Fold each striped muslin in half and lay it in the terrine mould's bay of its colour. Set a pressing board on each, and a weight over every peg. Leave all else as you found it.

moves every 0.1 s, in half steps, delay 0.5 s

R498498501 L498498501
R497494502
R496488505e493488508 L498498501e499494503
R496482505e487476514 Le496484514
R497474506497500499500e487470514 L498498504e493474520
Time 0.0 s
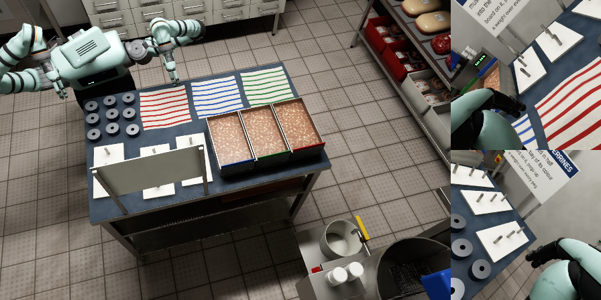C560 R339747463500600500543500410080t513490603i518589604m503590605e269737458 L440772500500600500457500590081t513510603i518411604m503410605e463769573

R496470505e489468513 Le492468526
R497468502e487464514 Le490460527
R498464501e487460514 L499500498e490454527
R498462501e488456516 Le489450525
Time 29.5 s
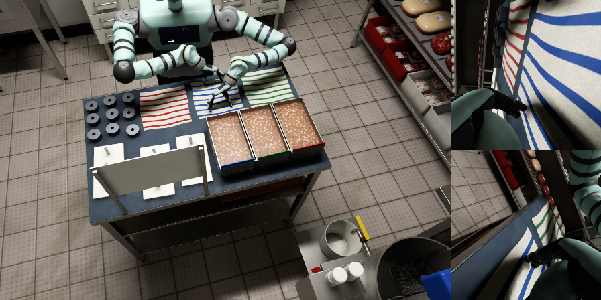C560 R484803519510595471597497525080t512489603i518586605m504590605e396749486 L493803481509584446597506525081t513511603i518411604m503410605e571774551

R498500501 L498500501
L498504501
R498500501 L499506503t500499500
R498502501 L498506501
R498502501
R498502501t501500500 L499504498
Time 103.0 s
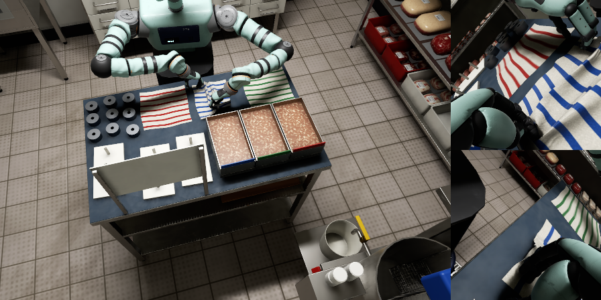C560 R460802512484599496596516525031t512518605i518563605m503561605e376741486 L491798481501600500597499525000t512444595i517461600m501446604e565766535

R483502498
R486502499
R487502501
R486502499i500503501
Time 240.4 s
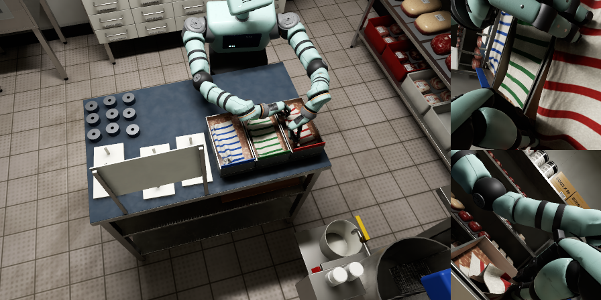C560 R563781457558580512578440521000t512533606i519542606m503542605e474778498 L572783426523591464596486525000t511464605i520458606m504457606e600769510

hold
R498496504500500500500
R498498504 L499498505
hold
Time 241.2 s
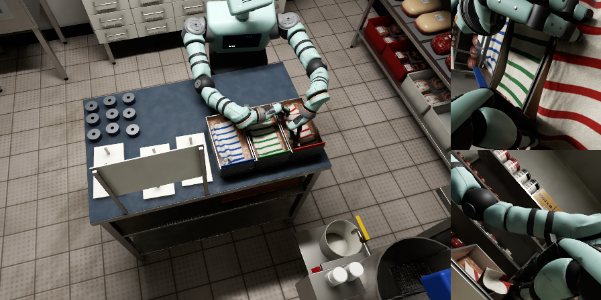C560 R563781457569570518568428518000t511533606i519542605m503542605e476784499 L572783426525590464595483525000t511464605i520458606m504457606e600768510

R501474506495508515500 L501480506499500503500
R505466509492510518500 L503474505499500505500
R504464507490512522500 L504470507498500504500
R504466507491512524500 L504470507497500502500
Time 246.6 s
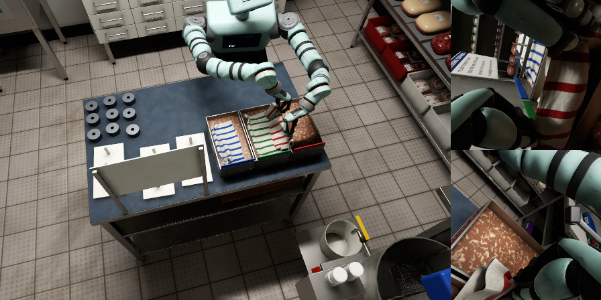C560 R557772455490598481599509494000t511533606i519542606m503542605e481751501 L564772425503586449596512525000t511464605i520458606m504458606e603772511

R522506510499502498500 L521508509502500503500
R519506510499504498500 L519508510
R519508510 L521506509501500502500
R519506510499502498500 L521506509502502503500
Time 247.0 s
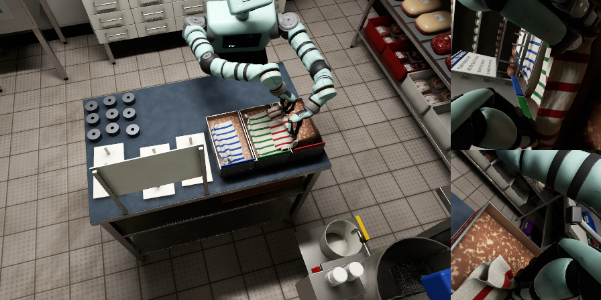C560 R562775456490598482599508492000t511533606i519542606m503542605e484752502 L569775426500587451596514525000t511464605i520458606m504458606e606775512

R520506511 L521508509502502503500
R519506510499502498500 L520508507
R519506510499504498500 L518506508501500502500
R517506509497504499500 L518504508502500503500
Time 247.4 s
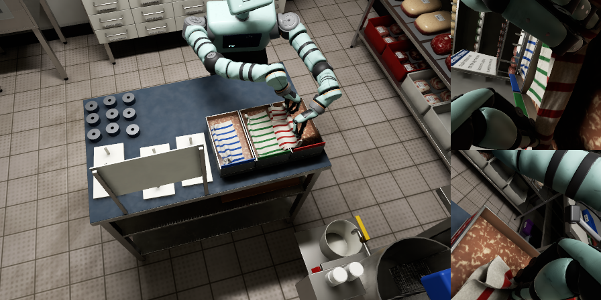C560 R567777458490598482599508490000t511533606i519542606m503542605e489753503 L574777427498588452595516525000t511464605i520458606m504458606e609777514

R515506510 L518504508
R515504510497502499500 L517506509499500503500
R514504508496502498500 L517506509
R514504508496502498500 L518504508498500501500
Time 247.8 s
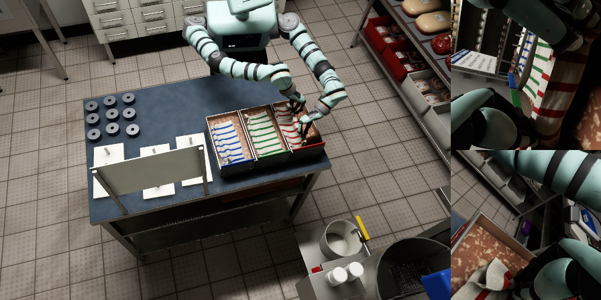C560 R572779459491598481599507488000t511533606i519542606m503542605e492753505 L578779428496588453595517525000t511464605i520458606m504458606e611778515

R512502509 L516504507498500501500
R508500507497502499500 L510504506499500503500
R503500505 L505500504
R499498505
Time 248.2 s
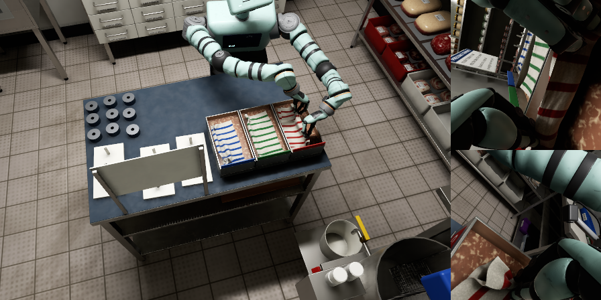C560 R577781460491597479599506486000t511533606i519542606m503542605e496754506 L583782430494588453595520525000t511464605i520458606m504458606e615780517

hold
hold
R498498504 L499498503
R500500504498498501500 L503500501
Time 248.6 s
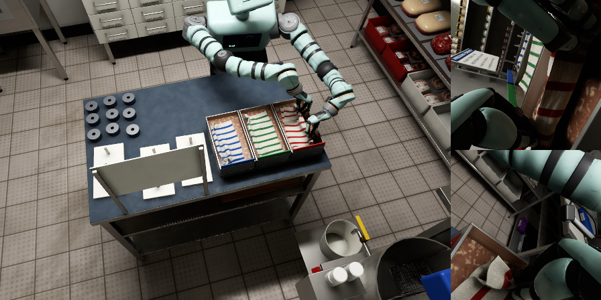C560 R579782461491597478599505485000t511533606i519542606m503542605e498754507 L586783430493588453595521524000t511464605i520458606m504458606e616782519

R502502503498496501500 L505502501499498503500
R504504502498496501500 L505504501499498505500
R502506503498496501500 L504506500
R499506503497496502500 L501506502
R495506503 L499506503
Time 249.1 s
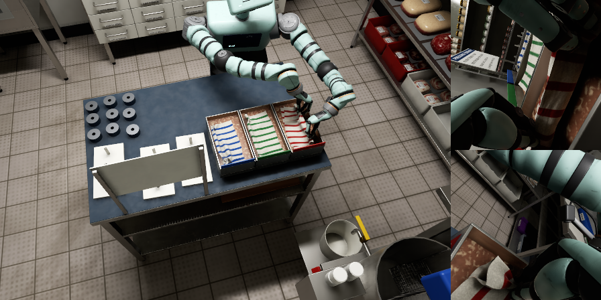C560 R580783461491597478599505485000t511533606i519542606m503542605e498754508 L587783430493588453595521524000t511464605i520458606m504458606e616782519

R493506504498498501500 L498506501
R495504503 L497504502
R496502505499498498500 L498502504
hold
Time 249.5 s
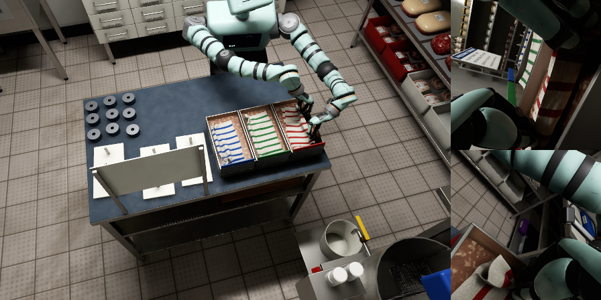C560 R581784461491597476599506488000t511533606i519542606m503542605e501755509 L588785430491587452594524525000t511464605i520458606m504458606e617783519

hold
hold
Rt503522491i497486494m501494497 L497496502t503480492i496512494m500506496
R495496503t502515494i498491496m501496498 Lt502487496i497507497m500504498
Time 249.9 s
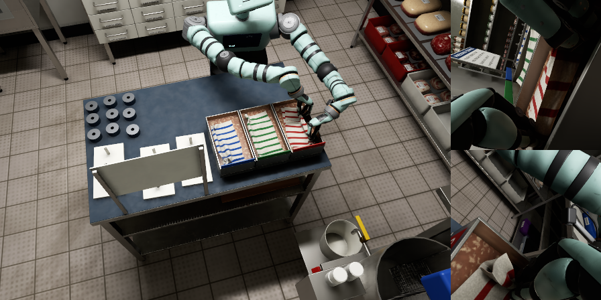C560 R581786461491596475599507490000t511533606i519542606m503542605e499756508 L588787430491587452594523525000t511464605i520458606m504458606e617785520

R493496504t502501498i499503499m501505499 L497496502t501501498i497497499m499496499
R493496504t501492499i500512500m501512500 L494494501t501511499i497489500m500489499
R495494503t502490499i499516500m501514500 L495492503t502514498i499486499m500487499
R496492505i499513499m500509500 L498492504t502513499i498488500m500491500
R496490505t500496500i499504500m500503500 L499490503t500505500i499495500m500497500
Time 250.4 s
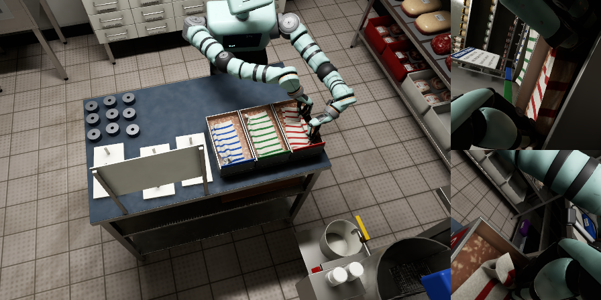C560 R581786461491596475599506490000t511533606i519542606m503542605e499757508 L588787430491587452594523525000t512464605i521459605m504458606e617785520

R497490502 L499490503
Rt500501500
R496496505i500499500m500499500 Li500501500
L497496502
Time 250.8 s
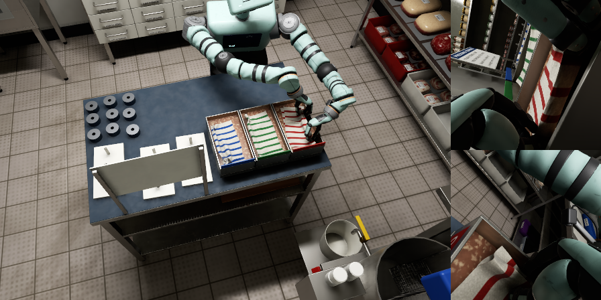C560 R580786460491596475599506490011t512527605i519551605m504552605e499756508 L588787430491587452594523525010t512471604i519450605m504448605e617784519

hold
hold
hold
R496494505 L498494504
